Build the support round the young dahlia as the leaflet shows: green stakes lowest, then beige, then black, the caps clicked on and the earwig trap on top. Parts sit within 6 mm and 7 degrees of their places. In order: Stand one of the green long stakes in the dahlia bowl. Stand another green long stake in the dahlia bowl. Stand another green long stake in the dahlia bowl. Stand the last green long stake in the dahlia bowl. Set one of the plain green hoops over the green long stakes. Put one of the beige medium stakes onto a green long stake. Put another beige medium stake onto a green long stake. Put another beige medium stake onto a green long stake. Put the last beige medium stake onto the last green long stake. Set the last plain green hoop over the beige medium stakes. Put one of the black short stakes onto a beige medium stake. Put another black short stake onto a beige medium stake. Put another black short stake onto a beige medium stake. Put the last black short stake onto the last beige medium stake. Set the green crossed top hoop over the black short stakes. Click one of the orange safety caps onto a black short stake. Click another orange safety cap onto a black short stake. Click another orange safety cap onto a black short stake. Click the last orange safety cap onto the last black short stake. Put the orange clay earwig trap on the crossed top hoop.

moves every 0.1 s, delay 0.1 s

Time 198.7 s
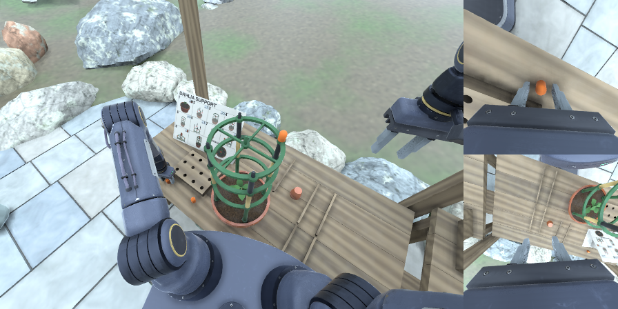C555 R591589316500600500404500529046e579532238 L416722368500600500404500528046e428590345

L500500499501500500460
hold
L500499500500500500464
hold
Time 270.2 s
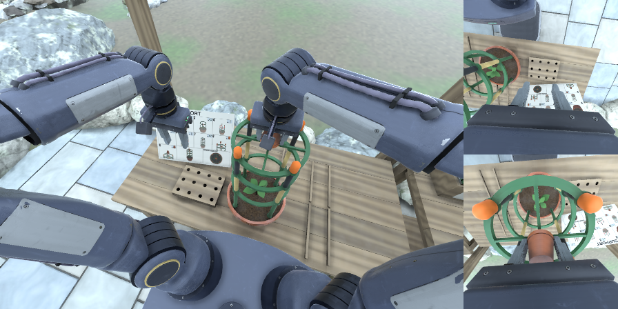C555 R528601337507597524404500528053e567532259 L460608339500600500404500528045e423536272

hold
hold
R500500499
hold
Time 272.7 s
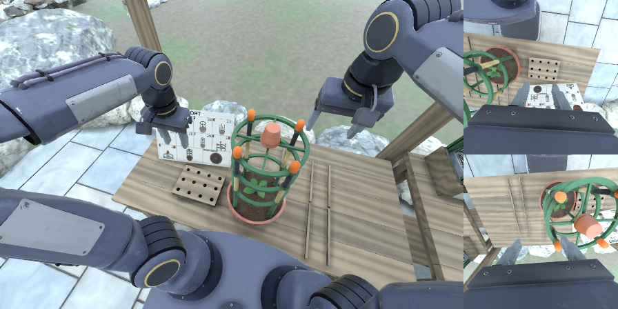C555 R561582326504599514404500528082e579532243 L460608339500600500404500528045e423536272

R561497480494500501500
R560497480494501501500
R556497482495501501500
R552499483495500501500
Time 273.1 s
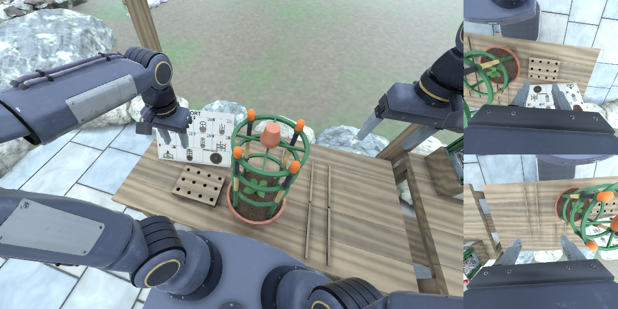C555 R588581317501600506404500528082e581533237 L460608339500600500404500528045e423536272

R539505487
R525509491498500500500
R511506495
hold
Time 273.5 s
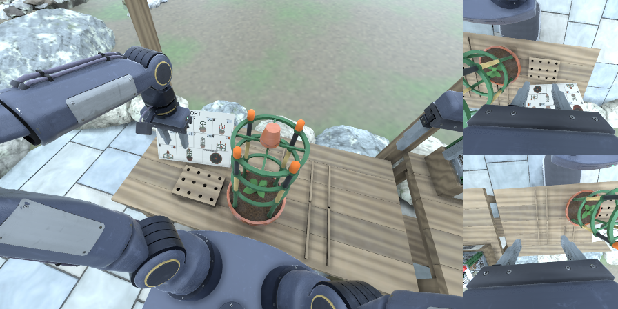C555 R604582312500600501404499528082e582533237 L460608339500600500404500528045e422536272

hold
hold
hold
hold
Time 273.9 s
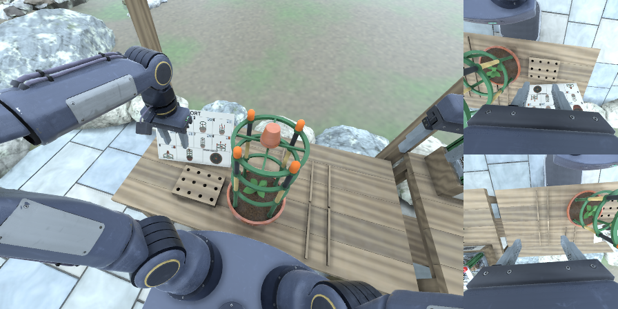C555 R606583311500600500404500528082e582533237 L460608339500600500404500528045e423536272

R499500500
hold
R499499500
hold
hold
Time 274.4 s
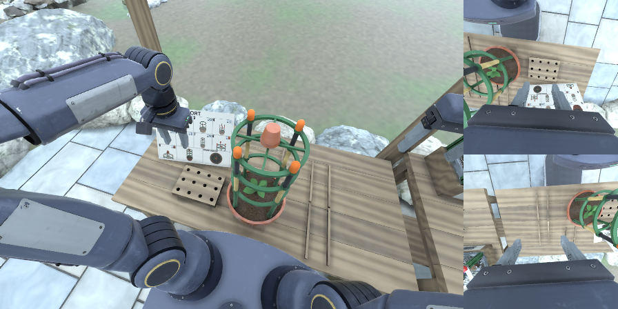C555 R606583312500600500404500528082e582533238 L460608339500600500404500528045e423536272

hold
hold
hold
hold
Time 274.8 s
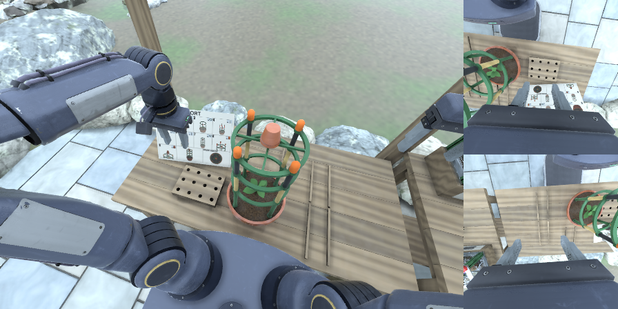C555 R606583312500600500404500528082e582533238 L460608339500600500404500528045e423536272

hold
hold
hold
hold
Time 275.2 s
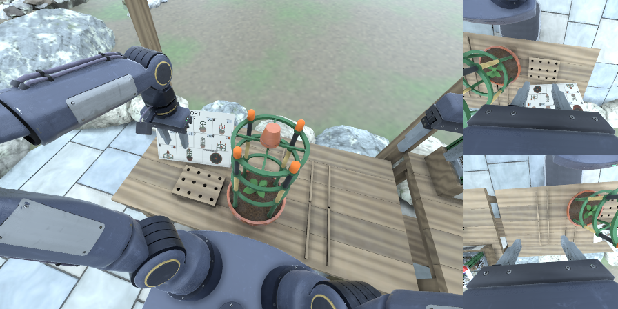C555 R606583312500600500404500528082e582533238 L460608339500600500404500528045e423536272

done
